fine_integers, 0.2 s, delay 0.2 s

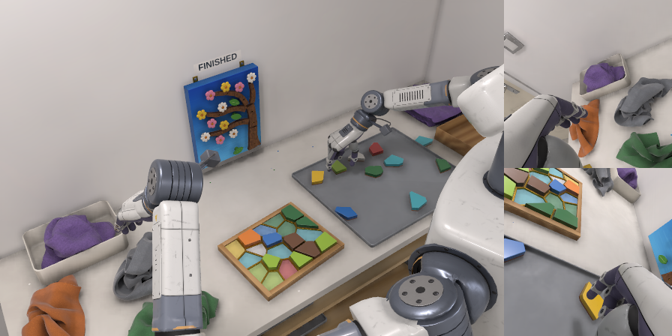R 539 -420 69, 0 0 -100, 58 81 0, 41, tips 15 8 125, 15 85 126, 7 44 74, -10 40 66, -21 39 59. L 564 284 358, 0 0 -100, -100 0 0, 96, tips 15 12 123, 21 -106 124, 4 -106 125, -12 -107 122, -28 -104 102. Base. Camera 13 650 1028, 49 -59 -63, -79 -61 -5
53873,-41997,6871,-9639,-29863,-52,4082,1484,843,12466,1527,8499,12557,658,4351,7400,-976,4007,6612,-2109,3938,5946,56421,28403,35790,22208,-22210,6,9600,1511,1202,12308,2108,-10566,12423,402,-10619,12530,-1250,-10691,12154,-2809,-10437,10221,0,0,0

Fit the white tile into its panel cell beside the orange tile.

54436,-51467,6444,-10700,-29496,-41,4092,1519,817,12464,1530,8519,12557,660,4372,7361,-982,4002,6592,-2084,3941,5953,56432,28404,35795,22206,-22210,3,9600,1511,1202,12308,2108,-10566,12423,402,-10619,12530,-1250,-10691,12154,-2809,-10437,10221,-3,-9,-1
